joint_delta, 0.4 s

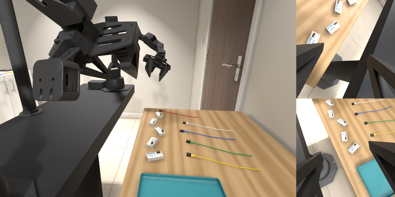R joints 3 -31 127 46 68 94, 310 -320 277, 27 68 -68, 96 -26 12, 57. L joints 29 6 109 53 58 120, 358 150 183, -10 -72 -69, -85 -30 43, 54. Camera 391 -637 337, -8 95 -32, 100 8 0

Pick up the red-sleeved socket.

R547525500461461467480 L517496507446468459480
